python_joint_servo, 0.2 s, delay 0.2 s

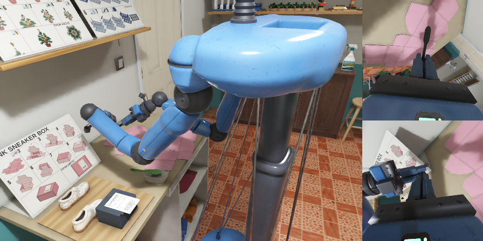R joints -25 13 114 3 -72 -139, 598 34 229, 73 39 -57, -2 -82 -57, 9. L joints 0 33 82 44 -100 -120, 641 58 197, 13 -69 -71, 68 -46 57, 10. Torso joints 677. Base. Camera -282 793 807, 51 -73 -46, -83 -56 -3
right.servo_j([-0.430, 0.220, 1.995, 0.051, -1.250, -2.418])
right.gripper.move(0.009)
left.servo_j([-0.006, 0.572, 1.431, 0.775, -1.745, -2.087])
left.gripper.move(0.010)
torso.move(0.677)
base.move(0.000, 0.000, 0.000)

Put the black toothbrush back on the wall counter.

right.servo_j([-0.430, 0.218, 1.996, 0.051, -1.251, -2.418])
right.gripper.move(0.032)
left.servo_j([-0.006, 0.573, 1.430, 0.776, -1.745, -2.085])
left.gripper.move(0.000)
